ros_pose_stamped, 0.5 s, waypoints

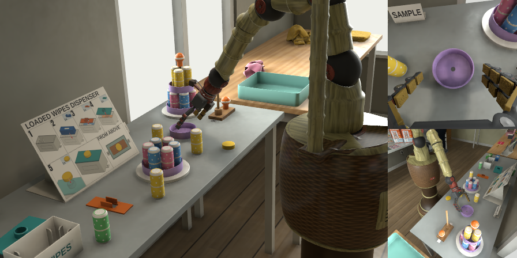R 753 20 61, 58 15 -80, 24 -97 0, 132. Camera -829 1301 901, 71 -59 -39, -65 -75 -5
pose: {position: {x: 0.7532, y: 0.0198, z: 0.0607}, orientation: {x: -0.941, y: -0.116, z: -0.314, w: 0.040}}
gripper: {position: 0.1320}

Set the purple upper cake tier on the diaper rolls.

pose: {position: {x: 0.7816, y: 0.0261, z: 0.0232}, orientation: {x: -0.940, y: -0.112, z: -0.319, w: 0.038}}
gripper: {position: 0.1130}
